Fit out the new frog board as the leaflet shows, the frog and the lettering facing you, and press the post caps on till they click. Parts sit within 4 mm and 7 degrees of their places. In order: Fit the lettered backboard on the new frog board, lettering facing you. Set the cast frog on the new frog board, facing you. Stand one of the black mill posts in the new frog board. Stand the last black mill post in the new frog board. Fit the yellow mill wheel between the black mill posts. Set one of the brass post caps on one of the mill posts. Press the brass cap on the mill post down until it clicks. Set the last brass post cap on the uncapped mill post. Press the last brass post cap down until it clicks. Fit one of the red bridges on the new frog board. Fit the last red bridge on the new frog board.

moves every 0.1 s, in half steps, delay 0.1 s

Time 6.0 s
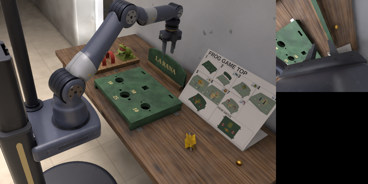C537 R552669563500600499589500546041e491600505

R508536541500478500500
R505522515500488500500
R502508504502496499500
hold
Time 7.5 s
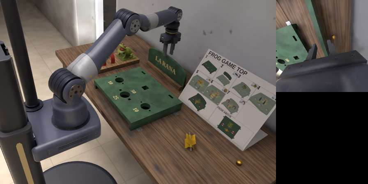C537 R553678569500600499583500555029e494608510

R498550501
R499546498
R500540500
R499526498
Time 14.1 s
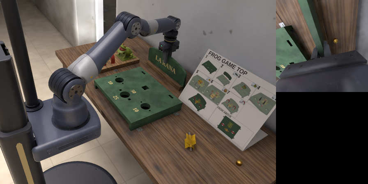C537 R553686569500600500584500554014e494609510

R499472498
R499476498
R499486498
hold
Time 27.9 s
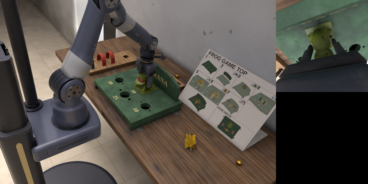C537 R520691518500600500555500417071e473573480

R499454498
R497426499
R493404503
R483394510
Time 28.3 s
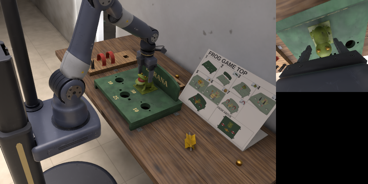C537 R519676518500600501555500417078e465568474

R471394518
R452402531500500500460
R431424547500500500460
R415450559499500503462
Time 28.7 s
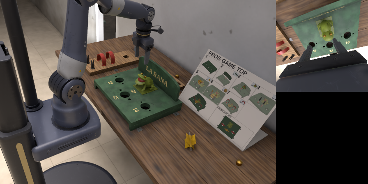C537 R509655525501600501555500417063e454564468

R404480564499500503500
R398504566
R401524567
R403538566
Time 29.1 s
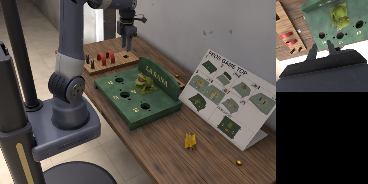C537 R486654541500600500555500417034e449564471

R404548564
R404556564
R408562564
R415566559
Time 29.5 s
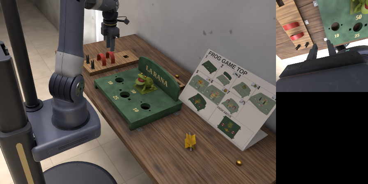C537 R468664553500600500555499417034e447566481

R415570559
R418574555
R425576552
R443570539
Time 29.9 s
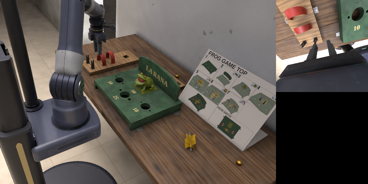C537 R451679565500600499555499417034e443572496

R464560523
R483540510
R495520502
R500506500
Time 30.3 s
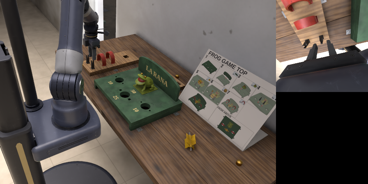C537 R446687569500600500555500417034e441576502

hold
hold
R501522502500502500492
R499542503
R499550503
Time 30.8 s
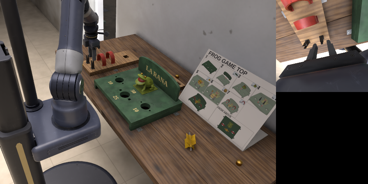C537 R446691569500600500555500416028e441578505

R498550501
R500548500
R501542497500500500474
R501526497
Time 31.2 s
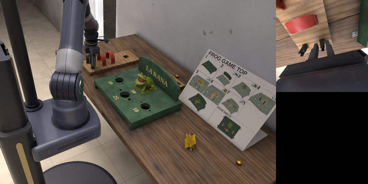C537 R446701570500600500555500416022e442582511

hold
R500502500
R500496500
R500470500
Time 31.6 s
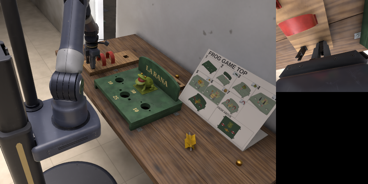C537 R446702570500600499555500416012e442583511

R504442494
R524438465
R549448434
R566462413
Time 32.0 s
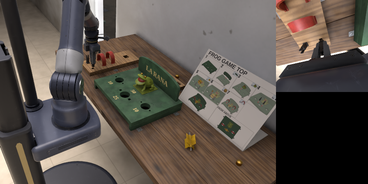C537 R449692565500600500555500416012e443575500

R573472401
R575482400499500498500
R576486397
R578488396
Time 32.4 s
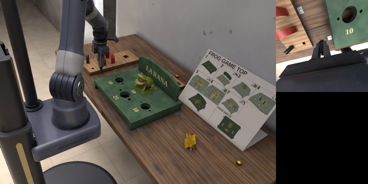C537 R464685544500600500555500416012e448567483

R576490397
R576494397
R578496396
R578498396
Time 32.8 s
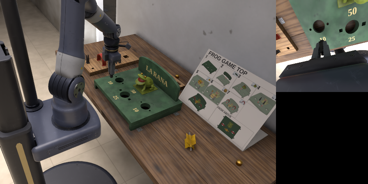C537 R483683519500600501555501416012e450564469

R577502399
R574508402
R569514409
R548524436
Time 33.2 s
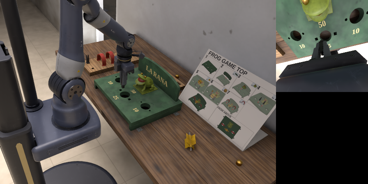C537 R497684500500600501554501416012e452563463

R527532463
R512524483
hold
hold
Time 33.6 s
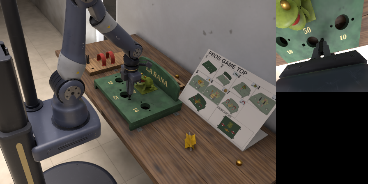C537 R502688493500600500555500416012e457564464

hold
R501510502499498503500
R501518502
R501518502499498503500
R500516500
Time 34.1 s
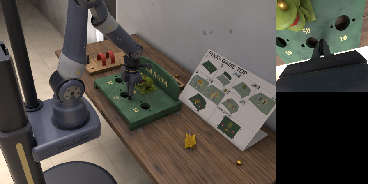C537 R502691493499600499555500417012e459565466

R500516500
R500520500
R500524500
R500522500
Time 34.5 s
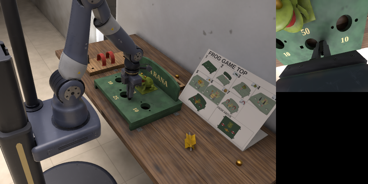C537 R502694493498600499556500417012e463566468

R500516500
hold
hold
R500506500500500500511
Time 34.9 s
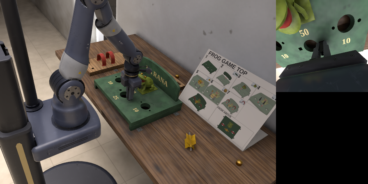C537 R502696493499600499556500417012e464566469

hold
R500504500
hold
R500488500500500500508
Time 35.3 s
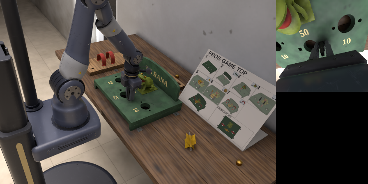C537 R502696493499600499556500417023e464567469

R500464500
R495432504
R489406514
R476398533
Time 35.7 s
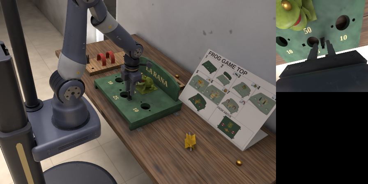C537 R500679495499600499556500417031e453563462

R458406557
R441424578500500500503
R430446593
R426470602
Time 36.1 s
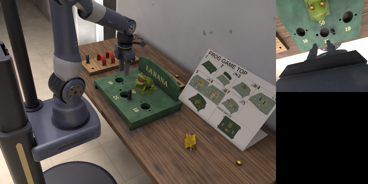C537 R490665510500600499556499417034e442562457

R421486606501502502500
R419498607
R419508607503500501500
R420516609
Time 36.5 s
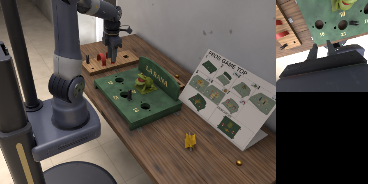C537 R471664536500600499555499417034e444563466

R422522608
R422528608
R421534606
R423542606
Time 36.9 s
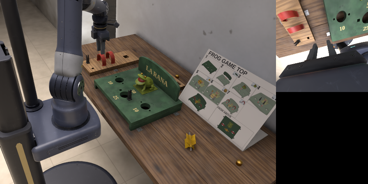C537 R456668556500600499555499417034e444567484

R424548603
R429554599
R430560593502502499500
R444562574
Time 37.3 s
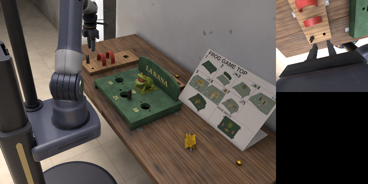C537 R441679578500600499555499416034e439578504

R465560544
R488544521
R496522506
hold
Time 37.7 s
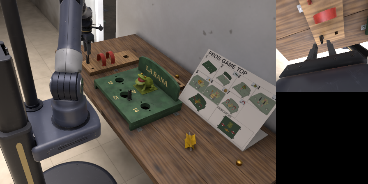C537 R436687584500600499555499416034e437584512

hold
hold
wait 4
R501522497500500500492
R502542499
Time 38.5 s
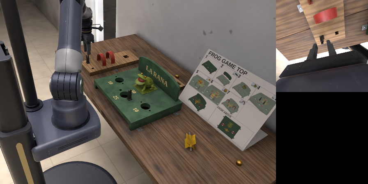C537 R436689584500600500555500416030e437584513

R500552500
R499550498
R499548498501498502500
R502542499501498502474
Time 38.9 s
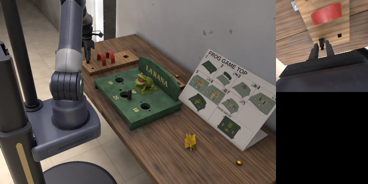C537 R436701584500600500555500417021e437588517

R502524499500500500500
hold
R499502498
R499496498
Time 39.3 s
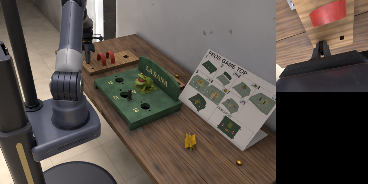C537 R436703584500600500555500417012e437590519

R499470498
R504442494
R524436467
R549448438
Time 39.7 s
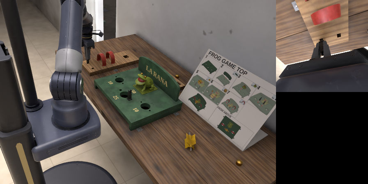C537 R438693581500600500555500417012e438584513

R565462415
R570474407
R573480401
R573484401
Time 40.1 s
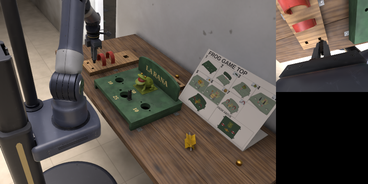C537 R452686562500600500555500417012e444573497

R575488400
R573490401
R575492400
R574496402
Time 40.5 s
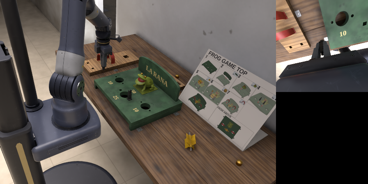C537 R470683538499600500555501417012e448567482

R575498400
R574502402
R571508406
R564514414
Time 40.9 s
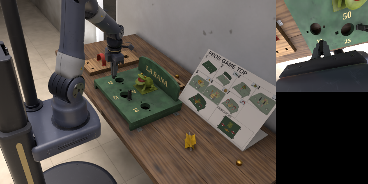C537 R484683519499600500555501417012e451564470

R545524440
R524530467499500498500
R512522488
hold
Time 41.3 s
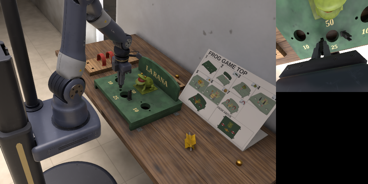C537 R490688511500600500555500417012e454564470

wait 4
R500502500
hold
hold
R498510501498500501500
R499518503497500503500
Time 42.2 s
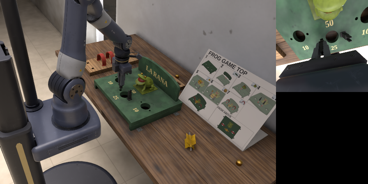C537 R490689511500600500555500416012e455565471

R499520503
R500516500
R499516498
R500520500
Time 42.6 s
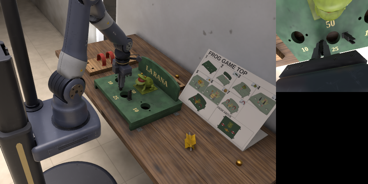C537 R490692511499600499555500416012e457566474

R500524500
R500522500
R500514500
R500506500
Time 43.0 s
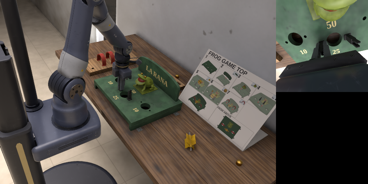C537 R490696511499600499555500416012e459567476

hold
hold
R500506500500500500511
hold
hold
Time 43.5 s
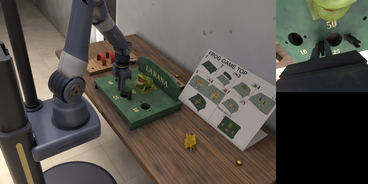C537 R490696511499600499555500417023e460567477

hold
R500488500500500500508
R500462500
R501434493500498500500
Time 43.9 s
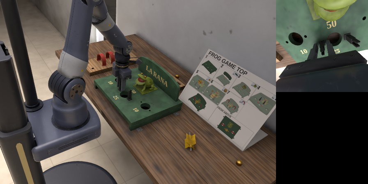C537 R490693511499600499555500417031e457566474

R503414479500492500500
R510408458500486500500
R519414432500482500500
R529434410500478500532
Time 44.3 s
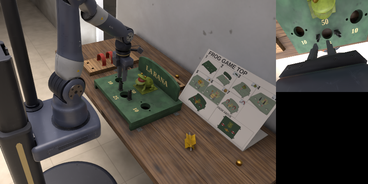C537 R492673503499600499562500422031e444562458

R540454396500476500500
R550474393500476500500
R560488391498474501500
R569502396497474499500
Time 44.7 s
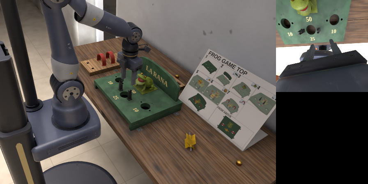C537 R502666480499600500576501435061e438561452

R576512402497476499500
R584520405497476499500
R589526411499476498500
R594532417499476498500
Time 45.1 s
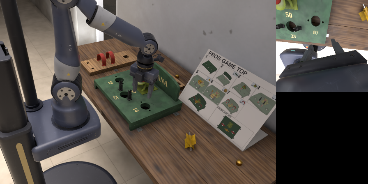C537 R519669460499600500586501449063e450562454

R598538427497476499500
R602542434497476499500
R605546441499476498500
R607550449499476498500
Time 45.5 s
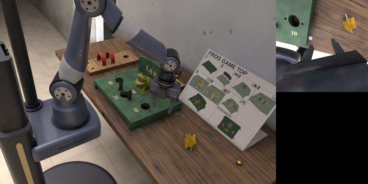C537 R543678444499600500594501467063e473568450

R608552457499476498500
R607558464499476498500
R599562472499478498500
R578560484499480498500
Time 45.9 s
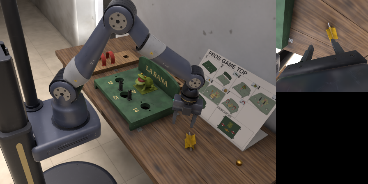C537 R563688437499600500598501482063e494580446

R549556493501484497500
R523540498501490497500
R508520498
R502508499
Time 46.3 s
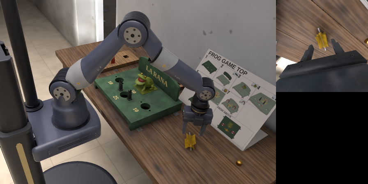C537 R570696436500600500599500490063e502587445

hold
hold
R498520496498500501495
R498540495
